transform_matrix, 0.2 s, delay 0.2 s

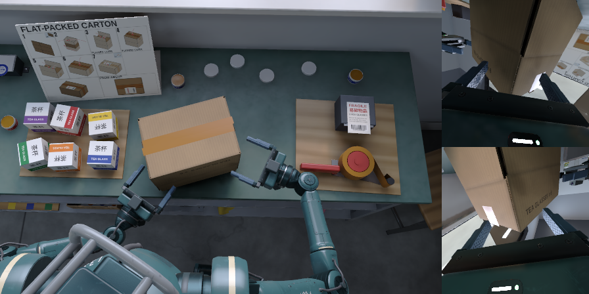R 441 -256 172, 41 91 0, -91 41 -1, 110. L 374 9 140, 84 -55 -1, 55 84 1, 110. Base. Camera 124 -194 1265, 30 0 -95, 2 -100 0
right matrix: 0.009 -0.914 0.405 0.441 -0.003 0.405 0.914 -0.256 -1.000 -0.010 0.001 0.172; gripper: 0.110
left matrix: -0.001 0.546 0.838 0.374 0.008 0.838 -0.546 0.009 -1.000 0.006 -0.005 0.140; gripper: 0.110
base: 0.000 0.000 0.000

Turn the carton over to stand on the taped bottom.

right matrix: 0.008 -0.914 0.406 0.449 -0.006 0.406 0.914 -0.238 -1.000 -0.010 -0.002 0.134
left matrix: -0.002 0.546 0.837 0.374 0.007 0.837 -0.546 0.009 -1.000 0.005 -0.005 0.140
